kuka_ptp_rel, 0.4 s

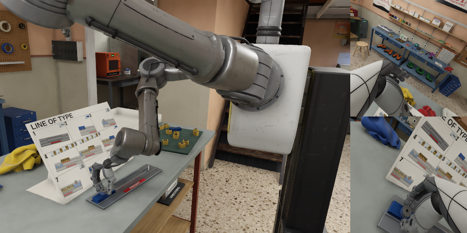R joints 88 7 -112 101 48 -82 143, 527 128 45, 0 -1 -100, 96 -27 0, 30, tips 15 27 134, 25 74 134, 7 74 135, -11 43 71. L joints 97 71 -51 117 -107 79 -49, 583 102 587, 43 -70 -57, -80 -59 11, 104, tips 9 10 133, 25 -112 135, 6 -113 135, -11 -113 131. Torso joints 836. Base. Camera 59 791 542, 30 -91 -27, -94 -33 4

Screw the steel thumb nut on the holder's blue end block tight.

R: PTP_REL {A1 2.20, A2 9.04, A3 -9.38, A4 2.66, A5 -25.24, A6 31.23, A7 -23.73}
R: GRIP(29.6)
L: PTP_REL {A1 -0.47, A2 0.21, A3 -0.06, A4 0.49, A5 -0.32, A6 -0.32, A7 0.29}
SET_torso({t1 4.1})
